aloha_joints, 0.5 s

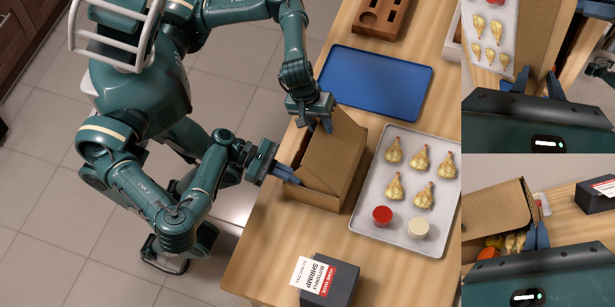R joints 103 33 -111 133 -164 95 111, 497 -108 99, 97 -5 -26, -6 -100 -2, 2. L joints 107 13 -81 79 -91 99 -25, 520 16 161, 28 0 -96, -96 2 -28, 36. Torso joints 254. Base. Camera 781 -859 1563, -27 45 -85, 93 36 -11
[1.859, 0.228, -1.419, 1.386, -1.591, 1.723, -0.431, 0.33, 1.796, 0.582, -1.938, 2.314, -2.862, 1.661, 1.930, 0.02, 0.254, 0.000, 0.000, 0.000]

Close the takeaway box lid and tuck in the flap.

[1.847, 0.226, -1.427, 1.382, -1.590, 1.719, -0.433, 0.31, 1.798, 0.583, -1.935, 2.314, -2.859, 1.660, 1.928, 0.12, 0.254, 0.000, 0.000, 0.000]
